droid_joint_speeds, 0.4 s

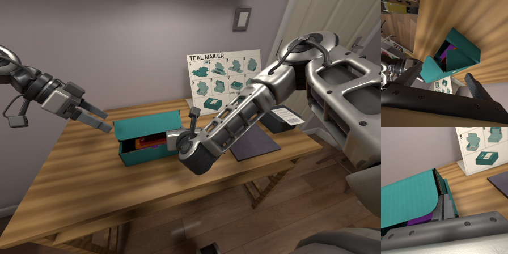R joints 102 23 -128 128 -163 89 131, 476 -95 107, 91 -3 -41, -6 -100 -8, 2. L joints 106 47 -104 90 -49 65 -34, 487 125 189, 0 -60 -80, 93 30 -23, 104. Torso joints 353. Base. Head -17 41. Camera 120 -25 434, 72 -22 -66, -29 -96 0

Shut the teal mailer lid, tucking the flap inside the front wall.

[0.01, 0.00, 0.01, 0.00, 0.02, 0.00, -0.01, 0.84, -0.31, -0.67, 0.14, -0.69, 0.18, 0.39, -0.55, 0.05, 0.000, 0.000, 0.000, 0.000, 0.00, 0.00]
